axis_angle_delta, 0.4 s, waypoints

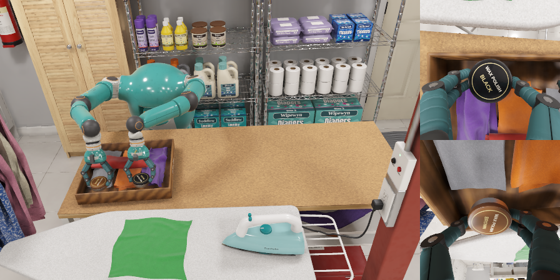R 745 -117 77, 33 3 -94, -8 100 0, 66, tips 0 -44 146, 12 40 147, -12 40 147. L 722 61 79, 34 3 -94, 9 -100 0, 67, tips 0 43 145, 12 -40 147, -12 -41 146. Base. Camera 1866 498 1102, -81 -9 -58, -8 100 -5

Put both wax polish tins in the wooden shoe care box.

right position: 0.0 0.0 -3.4; rotation: -0.21 0.60 -0.77 0.1; gripper: 5.2; thumb: 0.0 1.1 -0.1; index: 0.0 -0.5 0.0; middle: 0.0 -1.5 -0.2
left position: 0.0 0.0 -3.3; rotation: -0.04 0.82 0.58 0.1; gripper: 5.2; thumb: 0.0 -1.0 -0.1; index: 0.0 1.5 -0.2; middle: 0.0 0.3 0.0
